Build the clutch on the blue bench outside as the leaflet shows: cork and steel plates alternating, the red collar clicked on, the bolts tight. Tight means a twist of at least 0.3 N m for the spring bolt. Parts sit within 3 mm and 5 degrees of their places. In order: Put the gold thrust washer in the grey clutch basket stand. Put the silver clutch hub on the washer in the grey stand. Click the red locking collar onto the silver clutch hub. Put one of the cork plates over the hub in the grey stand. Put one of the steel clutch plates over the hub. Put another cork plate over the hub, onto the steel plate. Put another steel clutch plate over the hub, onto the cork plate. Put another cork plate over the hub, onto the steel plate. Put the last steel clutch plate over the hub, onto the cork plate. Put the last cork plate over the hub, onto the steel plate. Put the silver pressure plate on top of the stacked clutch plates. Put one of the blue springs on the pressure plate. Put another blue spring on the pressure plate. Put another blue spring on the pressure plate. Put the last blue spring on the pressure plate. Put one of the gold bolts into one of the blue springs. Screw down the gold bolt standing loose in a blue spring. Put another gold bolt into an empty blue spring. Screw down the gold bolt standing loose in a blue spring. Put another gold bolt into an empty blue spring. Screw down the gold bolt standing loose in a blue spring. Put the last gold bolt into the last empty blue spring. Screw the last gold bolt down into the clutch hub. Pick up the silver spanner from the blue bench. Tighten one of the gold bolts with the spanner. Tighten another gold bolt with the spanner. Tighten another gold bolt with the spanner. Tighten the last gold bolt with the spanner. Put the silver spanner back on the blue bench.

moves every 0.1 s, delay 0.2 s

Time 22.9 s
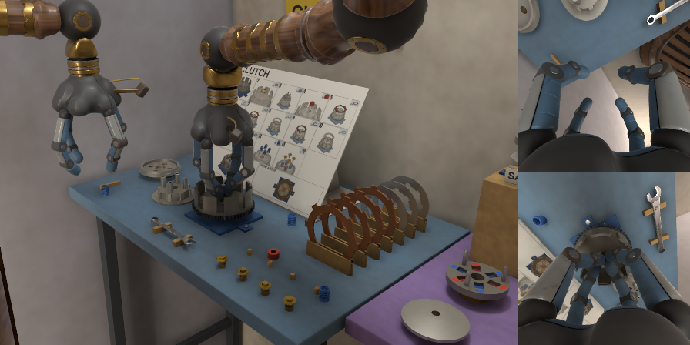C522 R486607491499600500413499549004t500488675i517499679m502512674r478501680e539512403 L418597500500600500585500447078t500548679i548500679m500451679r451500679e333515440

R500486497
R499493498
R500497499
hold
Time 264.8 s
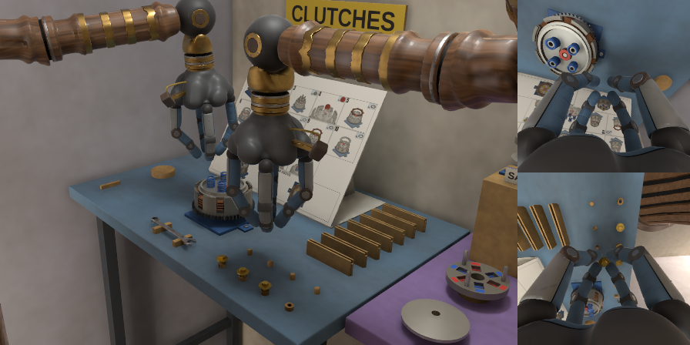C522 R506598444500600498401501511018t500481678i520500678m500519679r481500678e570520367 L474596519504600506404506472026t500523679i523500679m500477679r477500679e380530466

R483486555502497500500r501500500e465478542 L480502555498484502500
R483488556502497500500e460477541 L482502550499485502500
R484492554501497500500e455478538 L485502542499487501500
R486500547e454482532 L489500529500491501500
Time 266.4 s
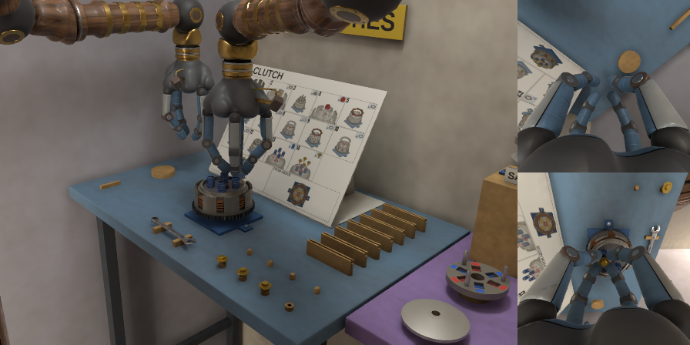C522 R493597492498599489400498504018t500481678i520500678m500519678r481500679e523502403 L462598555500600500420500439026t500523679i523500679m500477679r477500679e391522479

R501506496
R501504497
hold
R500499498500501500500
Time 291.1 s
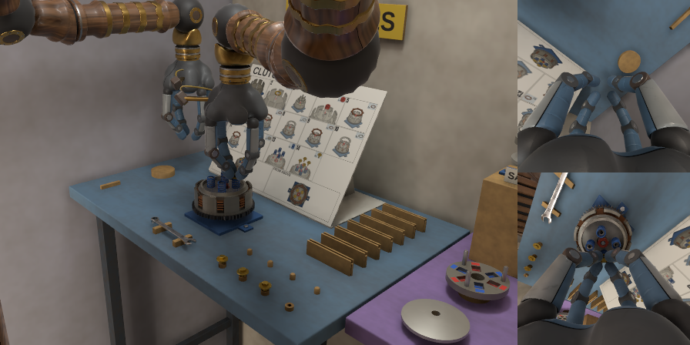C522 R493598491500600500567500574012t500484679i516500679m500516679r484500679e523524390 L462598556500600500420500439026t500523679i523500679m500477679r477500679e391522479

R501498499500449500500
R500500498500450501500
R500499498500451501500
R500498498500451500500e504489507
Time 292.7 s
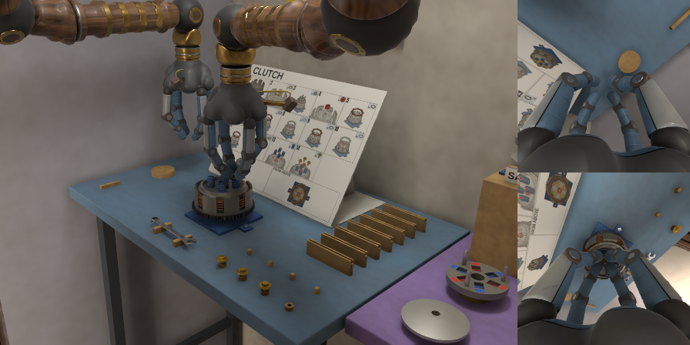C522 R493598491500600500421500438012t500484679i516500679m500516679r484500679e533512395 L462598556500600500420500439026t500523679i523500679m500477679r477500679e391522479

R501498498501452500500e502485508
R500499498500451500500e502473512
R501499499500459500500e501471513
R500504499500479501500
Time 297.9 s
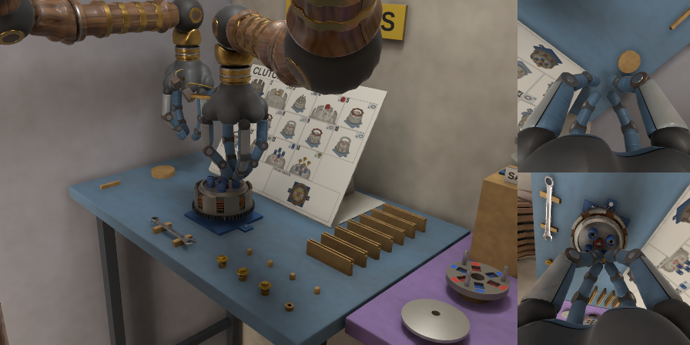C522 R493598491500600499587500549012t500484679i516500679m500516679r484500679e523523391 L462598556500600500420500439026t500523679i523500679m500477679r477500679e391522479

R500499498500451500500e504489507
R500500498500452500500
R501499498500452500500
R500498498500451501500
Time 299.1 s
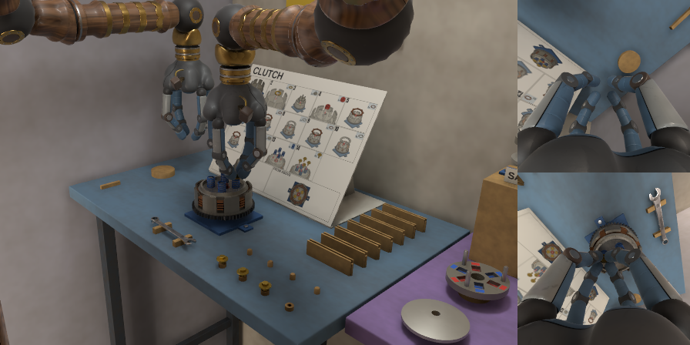C522 R493598491501600500408500539012t500484679i516500679m500516679r484500679e532515394 L462598556500600500420500439026t500523679i523500679m500477679r477500679e391522479

R500499498500451500500
R500498499500451500500
R500499498500451500500
R500498498500452500500e500489505
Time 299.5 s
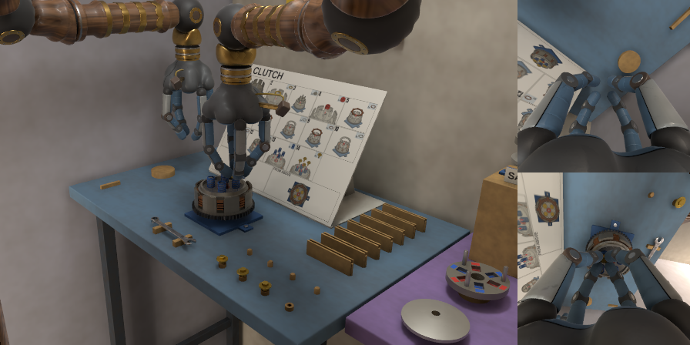C522 R493598491500600500410500457012t500484679i516500679m500516679r484500679e533512395 L462598556500600500420500439026t500523679i523500679m500477679r477500679e391522479

R500498498500452500500
R500498499500451501500
R500499498500451501500e499490506
R500500498500456500500e501480508
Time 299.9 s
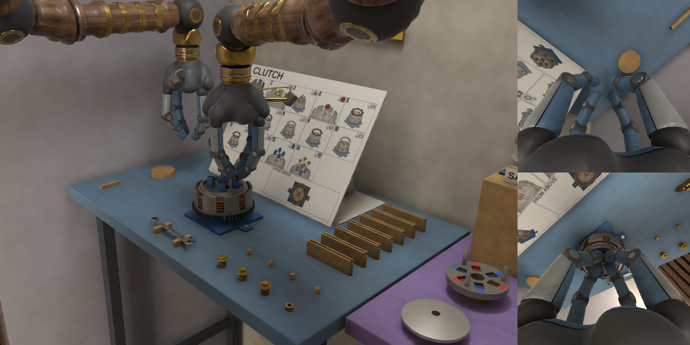C522 R493598491500600500454500411012t500484679i516500679m500516679r484500679e535508397 L462598556500600500420500439026t500523679i523500679m500477679r477500679e391522479

R500504498500474500500
R500506499500496501500
R499505498500521501500e489515496
R500504497500540500500e489519494
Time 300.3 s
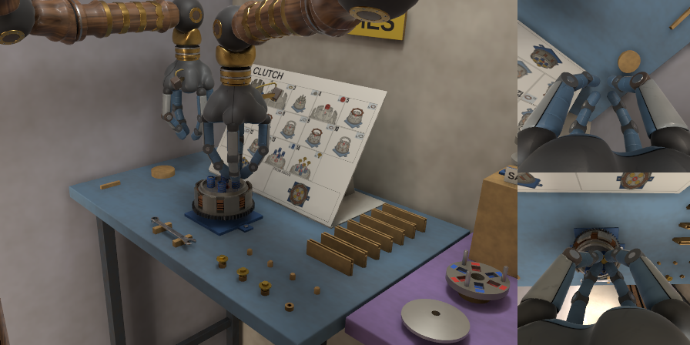C522 R493600491500600500492500400013t500484679i516500679m500517679r485500678e535504399 L462598556500600500420500439026t500523679i523500679m500477679r477500679e391522479

R500505497500548499500e489513496
R500504497500549499500e491508498
R500503497500549500500r500499500e492507499
R500503497500549500500
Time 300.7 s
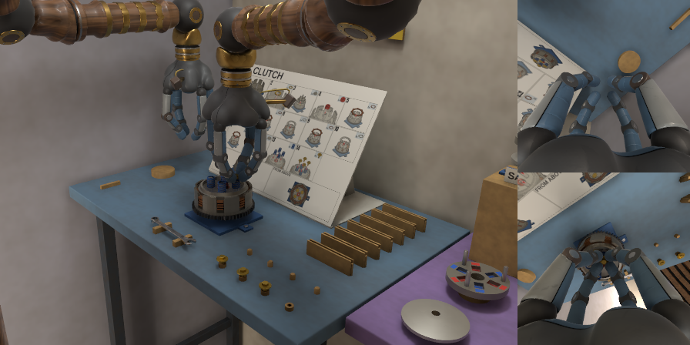C522 R493600491500600500434500425014t500484679i517499679m501517679r484501679e534509396 L462598555500600500420500439026t500523679i523500679m500477679r477500679e391522479

R500503497500549499500
R500503497500549499500m499498499
R500503498500549500500
R500503497500550500500i499501500m498498499e491504500
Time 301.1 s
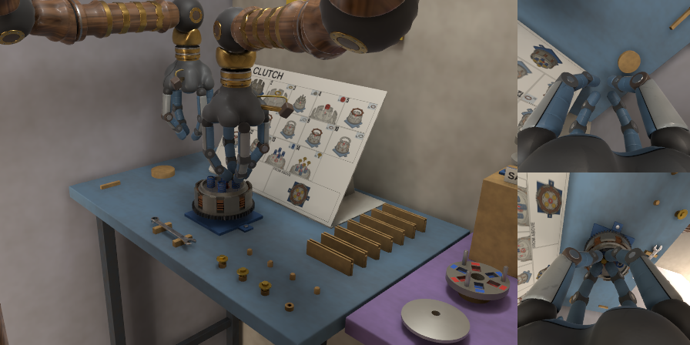C522 R493600491500600501401500488014t500483679i517499679m501517679r483500679e532513395 L462598555500600500420500439026t500523679i523500679m500477679r477500679e391522479

R500503497500550500500
R500503498500551499500r501499500
R500503498500551500500i498502499
R500503497500551500500t500501500
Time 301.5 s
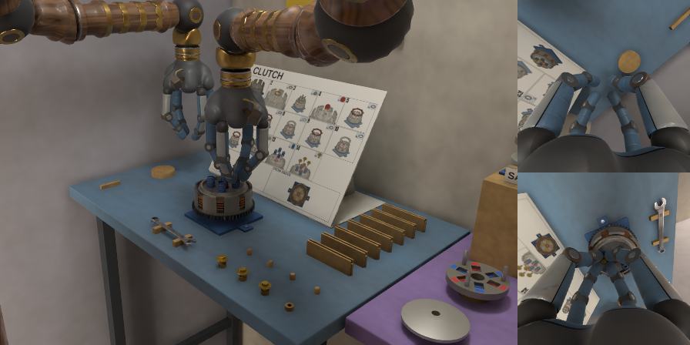C522 R493600491500600500419500558014t500483679i517499679m500517679r483500679e530515394 L462598555500600500420500439026t500523679i523500679m500477679r477500679e391521479

R500503497500551500500e491504501
R500503498500551499500m499498499
R500503498500551500500i498501499
R500503497500551500500
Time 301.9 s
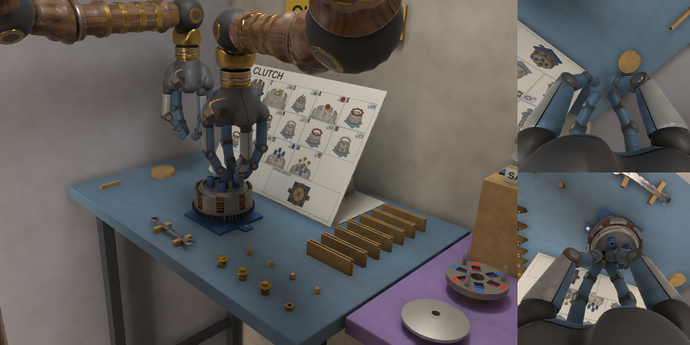C522 R493600491501600500481500598014t500483679i517500679m500517679r483500679e528518393 L462598555500600500420500439026t500523679i523500679m500477679r477500679e391521479

R500503497500551500500t500502499r502500500
R500504497500552500500i497501499e491502502
R500503497500552500500e492502501
R500503497500551500500t500502499r503500499
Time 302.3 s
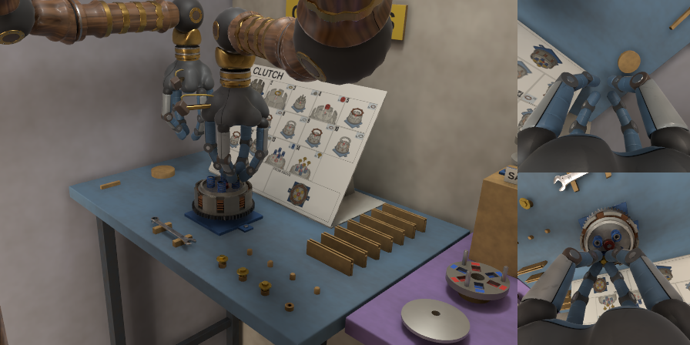C522 R493600491500600500554500584014t500483679i517500679m500517679r482500680e525521392 L462598555500600500420500439026t500523679i523500679m500477679r477500679e391521479

R500503497500551499500r503500498
R500503497500551499500m499497499r504500498
R500503497500551500500
R500503497500551500500r504499498
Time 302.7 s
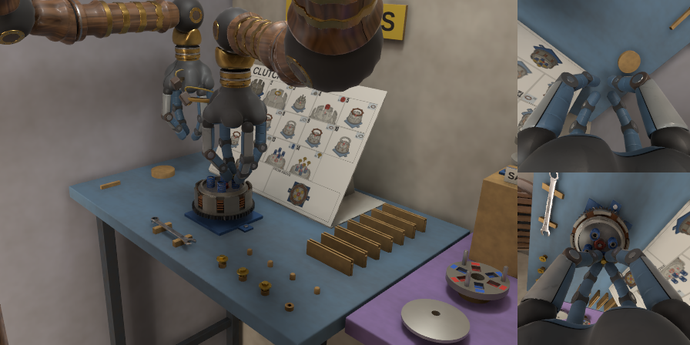C522 R493600491500600500597500525014t500483679i516500679m500517679r482500680e522523391 L462598555500600500420500439026t500523679i523500679m500477679r477500679e391521479

R500504497500551500500t500502499e491501501
R500504497500551499500
R500503497500551499500r504498498
R500503497500550500500m498496498r505497497
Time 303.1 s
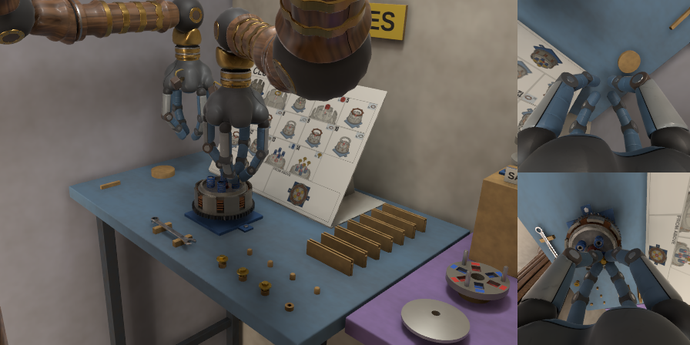C522 R493600491500600500588500452014t500483679i516500679m501517679r482502680e519525390 L462598555500600500420500439026t500523679i523500679m500477679r477500679e391521479

R500499497500535500500
R501494496m498495498r505497497
R501488497r505498498
R501482498500501500500m499498499r501500500
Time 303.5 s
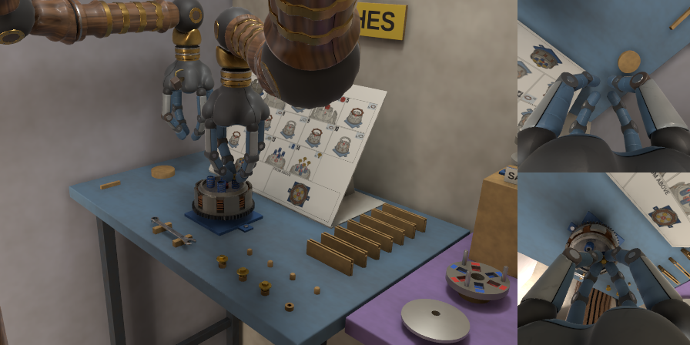C522 R493599491499600500555500416011t500485678i516500679m500515678r486499677e516527389 L462598556500600500420500439026t500523679i523500679m500477679r477500679e391521479

R500485498t500499501i501499501m501502501r498501502
Rr497501502
Ri502499500m501503501
Ri501500500
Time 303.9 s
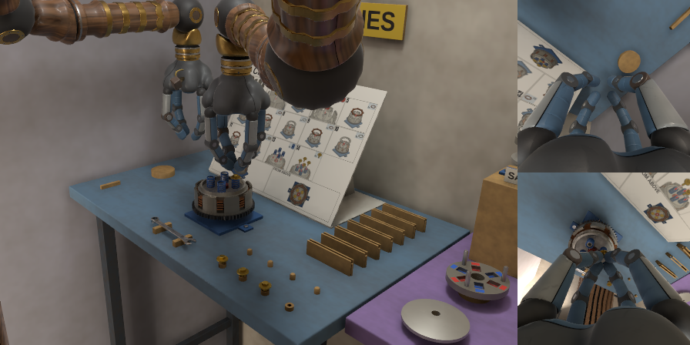C522 R493594491499600500554500416011t500484679i515500679m500515678r485499678e517527389 L462598555500600500420500439026t500523679i523500679m500477679r477500679e391521479

Rt500499500i502500500m500502500r498501500
R501495495500498500500t500493500i507500500m500507500r493501500
R501490491500496500500t500491500i509500500m500508500r491500500
R504489480500490500500i507500500e513509491
R507491467500483500500
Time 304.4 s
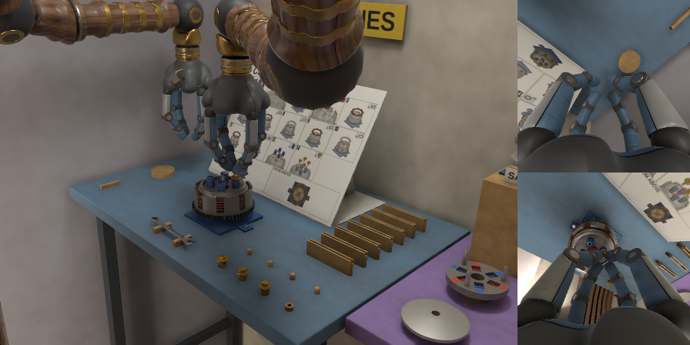C522 R493593490499600500556500417019t500480679i519500678m500519678r481500679e518528387 L462598556500600500420500439026t500523679i523500679m500477679r477500679e391521479

R510500455500478500500
R511510447499476500500
R512518443499475500500
R512521443499475500500e515531455
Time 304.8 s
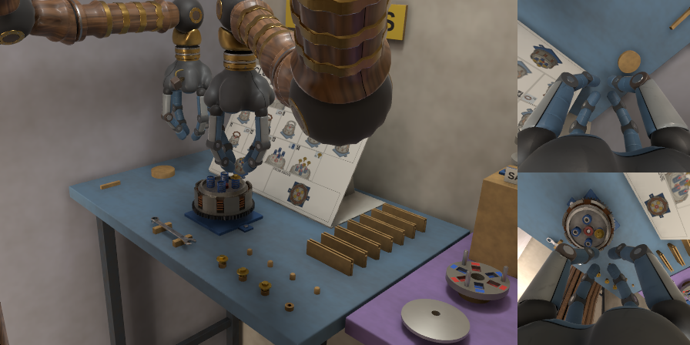C522 R496591475500600501575501434029t500475679i524500679m500524679r475500679e527541373 L462598556500600500420500439026t500523679i523500679m500477679r477500679e391521479

R511523444498476500500e511528455
R512523444498476499500e505526453
R511523444499475499500e500525449
R511522444499476500500
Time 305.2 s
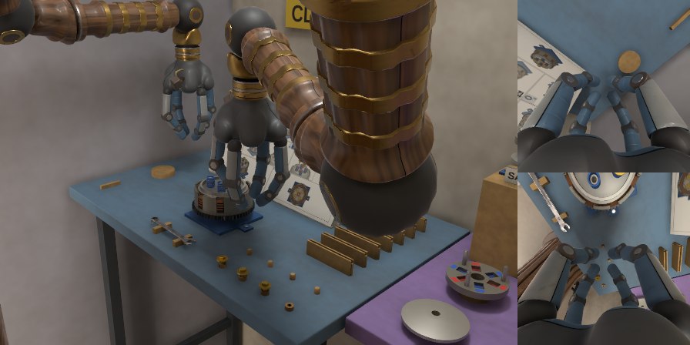C522 R501600451499600501594501466030t500475679i525500679m500524679r475500679e531555350 L462598555500600500420500439026t500523679i523500679m500477679r477500679e391522479

R510520449498479500500
R509517456498481500500
R506513468499486499500
R503508480499492499500
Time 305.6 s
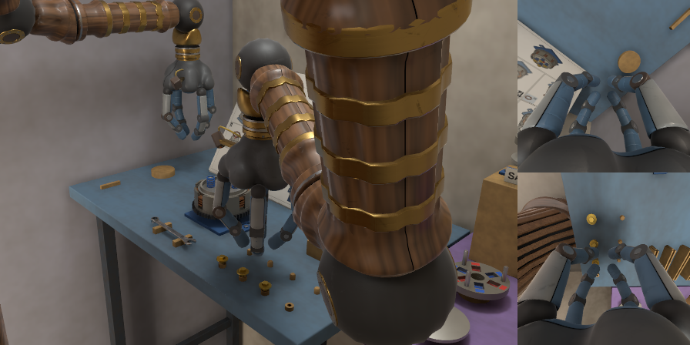C522 R505609429499600501600501499030t500475679i525500679m500524679r475500679e524565327 L462598555500600500420500439026t500523679i523500679m500477679r477500679e391521479

R502504490499496499500
R501502496
hold
hold
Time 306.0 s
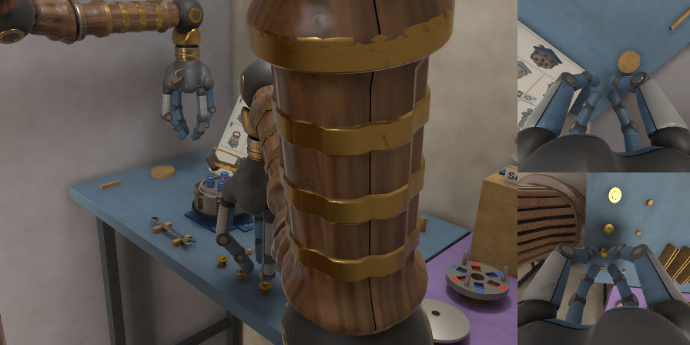C522 R506612422500600500599500511030t500475679i525500679m500524679r475500679e519567321 L462598556500600500420500439026t500523679i523500679m500477679r477500679e391521479

R500504499
R500509499
R500514499500501500500
R500516499
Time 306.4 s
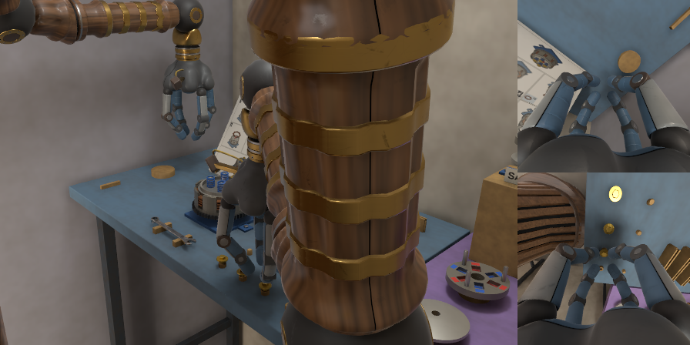C522 R506613422500600500599500511030t500475679i525500679m500524679r475500679e519567321 L462598556500600500420500439026t500523679i523500679m500477679r477500679e391521479

R500515498500500500500
R500512498
R500506498
hold
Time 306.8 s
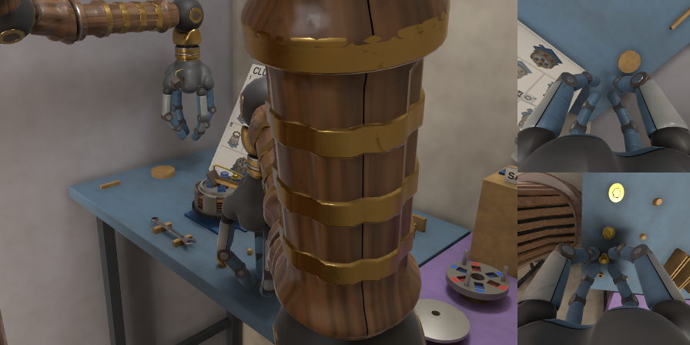C522 R506620422500600499599500510030t500475679i525500679m500524679r475500679e517568320 L462598556500600500420500439026t500523679i523500679m500477679r477500679e391521479

hold
R500500499
Rt500503500i498500500m500498500r503500500
R500499499t500506500i495500500m500496500r505500500
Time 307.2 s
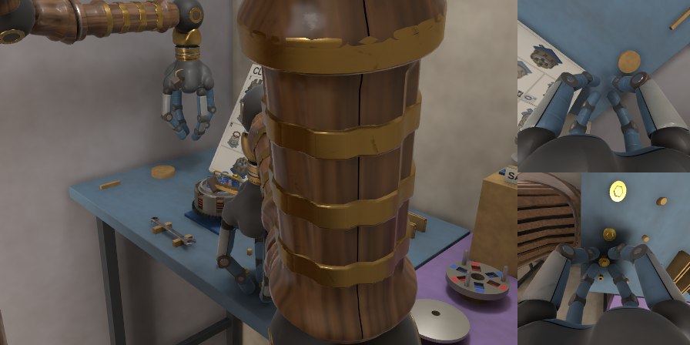C522 R506621422500600499599500510030t500475679i525500679m500524679r475500679e517568320 L462598555500600500420500439026t500523679i523500679m500477679r477500679e391521479

R500499500m500496500r505500500
Rt500505500i495500500m500495500r506500500
Rt500501499i499500499m500499499r502500499
Rt500502499i498500499m500499499r502500499
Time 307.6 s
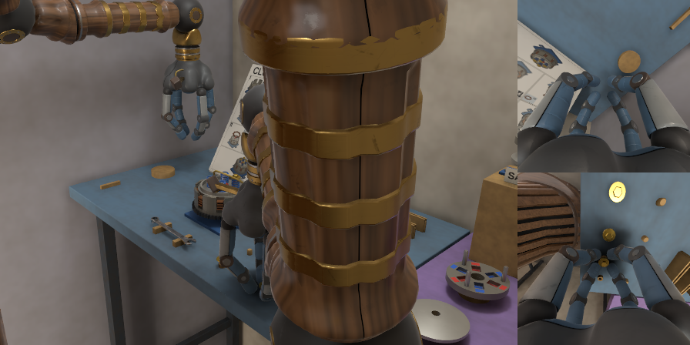C522 R506621423500600499599500510021t500480679i520500679m500521679r480500679e517568321 L462598556500600500420500439026t500523679i523500679m500477679r477500679e391521479

hold
Ri499500500m500499500
R500498498
R500493498
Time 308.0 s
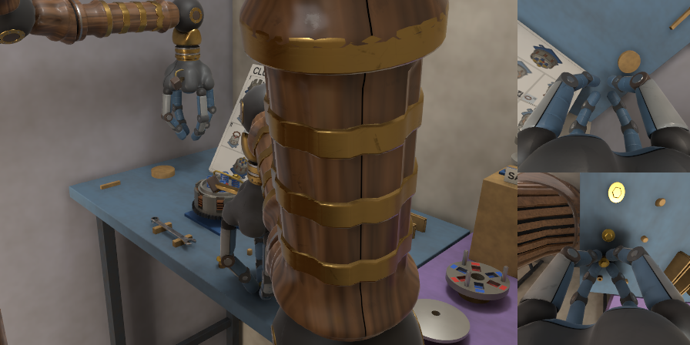C522 R506621423500600499599500510018t500482679i519500678m500520678r481500679e517568320 L462598556500600500420500439026t500523679i523500679m500477679r477500679e391521479

R500486499
R499480501500499500500
R497476505500497500500e519494516
R493477517500489500500m500498499e530488531
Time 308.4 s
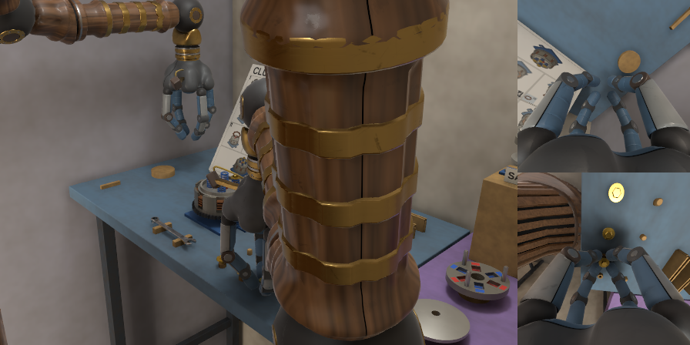C522 R506617423500600500599500510018t500482679i519500679m500520679r481500679e519567322 L462598555500600500420500439026t500523679i523500679m500477679r477500679e391521479

R488480530500482500500e536481546
R483481541500476501500
R480481547500473501500
R478480551500471501500
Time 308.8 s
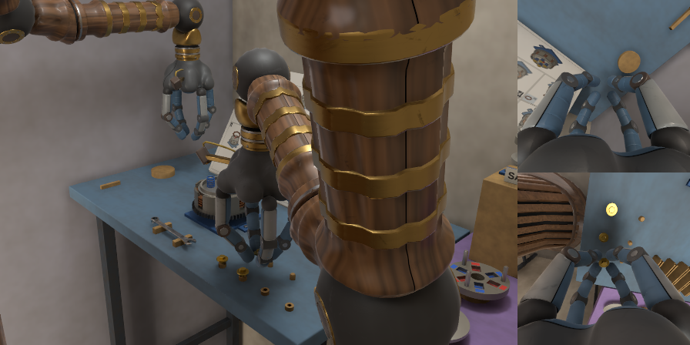C522 R503608433501600499596499529018t500482679i519500679m500520678r481500679e532560339 L462598555500600500420500439026t500523679i523500679m500477679r477500679e391522479

R477478553501469501500
R477477554501469501500e503455563
R477478554501469501500e496452561
R477480555501468501500e487452557
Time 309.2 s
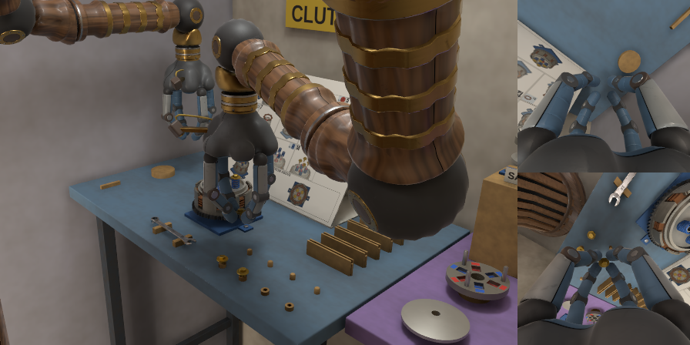C522 R494599456501600499574500568018t500482679i519500679m500520678r481500679e537543367 L462598556500600500420500439026t500523679i523500679m500477679r477500679e391521479

R477482554501468502500r501501500e478452553
R479490550501469502500e472455545
R481500543502472501500e468461537
R487507529502479501500r501500499e471474524
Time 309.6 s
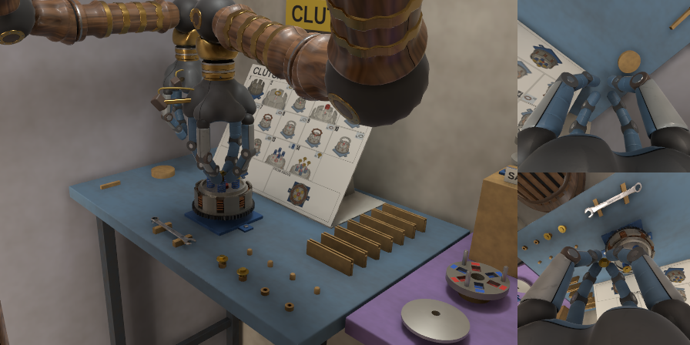C522 R484592480501600498535501594018t500482679i519500679m500520678r481500679e529522390 L462598556500600500420500439026t500523679i523500679m500477679r477500679e391521479

R493509516502487501500e479486513
R498507505502494501500
Rr500499500
R501500498501499500500
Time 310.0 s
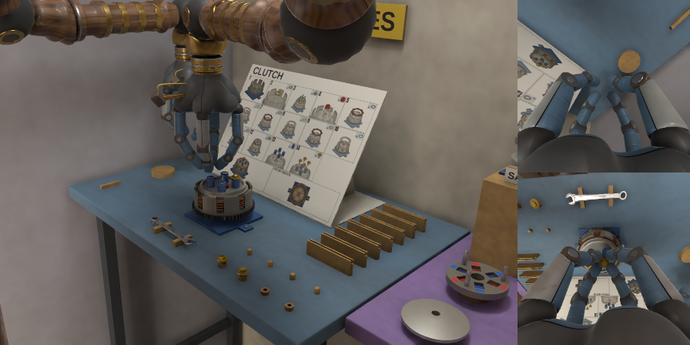C522 R479595492501600499508501600018t500482679i519500679m500520678r482500678e521515396 L462598556500600500420500439026t500523679i523500679m500477679r477500679e391521479

hold
R499499499
hold
R500500498500500504500
